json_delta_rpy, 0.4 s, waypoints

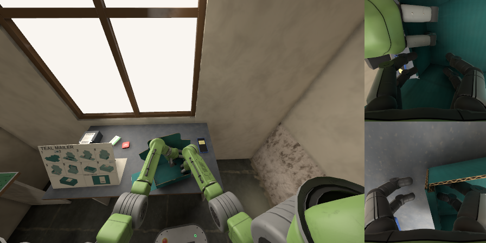R 464 -121 13, 0 -5 -100, -1 100 -5, 44, tips 18 -30 131, 18 30 131, -18 31 131, -18 -30 131. L 531 -59 77, 5 -53 -85, 2 85 -53, 58, tips 18 49 147, 18 -24 146, -18 -24 146, -18 50 147. Base. Camera 115 -11 867, 70 -10 -71, -14 -99 0

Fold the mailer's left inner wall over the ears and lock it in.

{"right": {"position": {"x": -0.4, "y": -0.4, "z": -0.5}, "rotation": {"roll": 0.0, "pitch": 0.0, "yaw": -0.1}, "thumb": {"thumb_x": 0.0, "thumb_y": 0.1, "thumb_z": 0.0}, "index": {"index_x": 0.0, "index_y": 0.2, "index_z": 0.0}, "middle": {"middle_x": 0.0, "middle_y": -2.5, "middle_z": -0.7}, "ring": {"ring_x": 0.0, "ring_y": -0.1, "ring_z": -0.1}}, "left": {"position": {"x": 0.0, "y": -0.7, "z": 0.0}, "rotation": {"roll": 0.3, "pitch": -0.1, "yaw": -0.1}, "grip": 0.65, "thumb": {"thumb_x": 0.0, "thumb_y": 0.2, "thumb_z": 0.4}, "index": {"index_x": 0.0, "index_y": -25.0, "index_z": 1.3}, "middle": {"middle_x": 0.0, "middle_y": -24.0, "middle_z": 1.0}, "ring": {"ring_x": 0.0, "ring_y": 0.1, "ring_z": 0.1}}, "base": {"forward": -0.2, "left": 0.0, "turn_left": 0.0}}
